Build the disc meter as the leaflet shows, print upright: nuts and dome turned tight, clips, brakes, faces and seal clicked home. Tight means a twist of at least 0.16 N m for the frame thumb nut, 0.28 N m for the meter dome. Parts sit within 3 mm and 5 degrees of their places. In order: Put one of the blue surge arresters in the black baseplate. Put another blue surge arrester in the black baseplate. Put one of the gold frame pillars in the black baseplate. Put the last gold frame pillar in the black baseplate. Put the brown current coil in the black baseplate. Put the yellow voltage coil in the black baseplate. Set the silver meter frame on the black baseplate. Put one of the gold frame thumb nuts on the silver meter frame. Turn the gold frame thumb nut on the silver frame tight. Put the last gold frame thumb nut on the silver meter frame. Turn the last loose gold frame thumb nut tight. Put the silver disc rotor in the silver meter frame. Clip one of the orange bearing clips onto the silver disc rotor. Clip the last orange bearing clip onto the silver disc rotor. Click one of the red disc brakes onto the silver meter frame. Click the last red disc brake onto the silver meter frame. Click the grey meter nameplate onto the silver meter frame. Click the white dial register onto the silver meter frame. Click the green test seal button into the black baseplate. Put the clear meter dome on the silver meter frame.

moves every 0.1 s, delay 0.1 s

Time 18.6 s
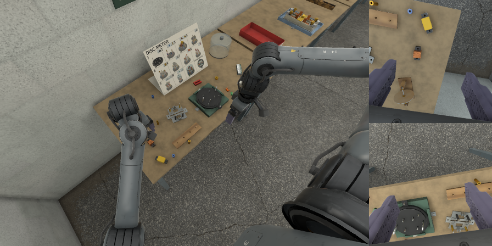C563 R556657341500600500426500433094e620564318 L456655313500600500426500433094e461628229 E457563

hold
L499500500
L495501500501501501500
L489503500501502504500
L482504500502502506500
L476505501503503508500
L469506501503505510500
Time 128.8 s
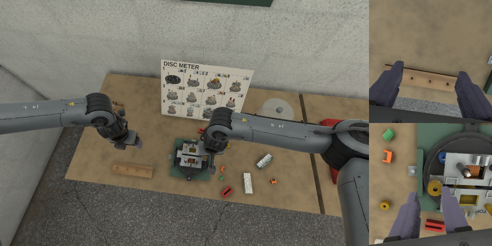C566 R525680293500600500401500483031e590584274 L440675302500600500599500488074e381569280 E507566

R520504512500456500500e510490497
R519506512500455500500e508489498
R518508511500455500500e505491499
R518508510500455500500e505490499
R517509509500455500500
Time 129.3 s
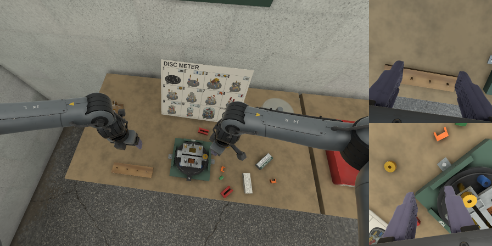C566 R537683300500600500455500411040e595577273 L440675302500600500599500488074e381569280 E507566

R517510510500455500500
R516511510500455500500
R517511510500455500500e498492502
R518512510500456500500e499498501
R518512511500457500500e504505497
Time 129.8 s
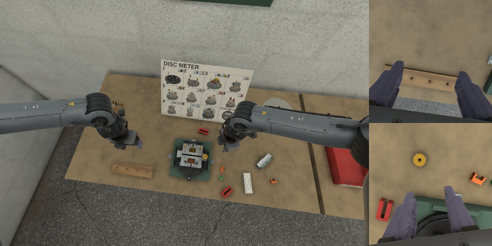C566 R547689305500600500539500408040e595574273 L440675302500600500599500488074e381568280 E507566

R517511510500464500500e505510496
R514508508500473500500e505507496
R510505505501483500500e502502499
hold
R500499501500499500500
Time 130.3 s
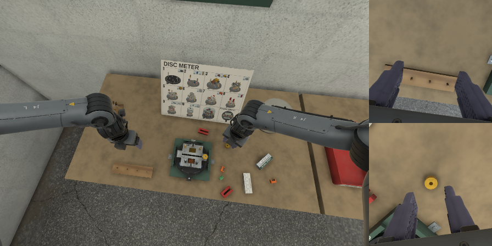C566 R554694310500600500579500439040e597577272 L440675302500600500599500488074e381569280 E507566

hold
R500500500
R500506500
R500516499
R500523499
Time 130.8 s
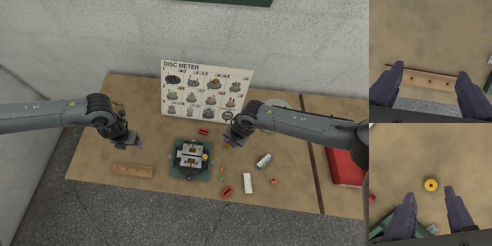C566 R554695310500600500580500439040e596579272 L440675302500600500599500488074e381569280 E507566

R500526500e496523497
R500523501e497523496
R500517500
R500510500
hold
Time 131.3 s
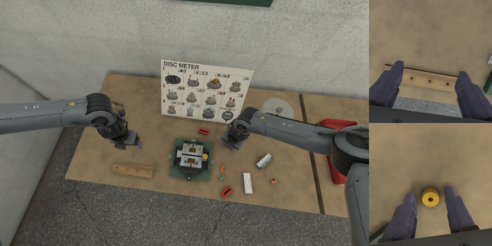C566 R554707310500600500579500439040e593588271 L440675302500600500599500488074e381569280 E507566

hold
hold
R500500500500500500472
hold
hold
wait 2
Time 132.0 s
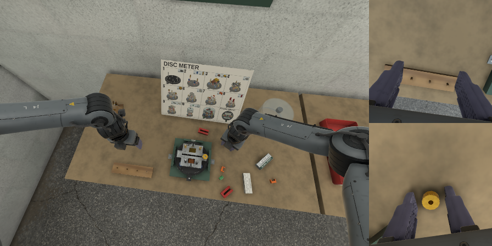C566 R554707310500600500579500439026e593588271 L440675302500600500599500488074e381569280 E507566

hold
hold
hold
R499492500500498500500 L496500506500503500460
R498480500500495500500 L489499517500508500460
R492466499500486500500 L480497531500517500460
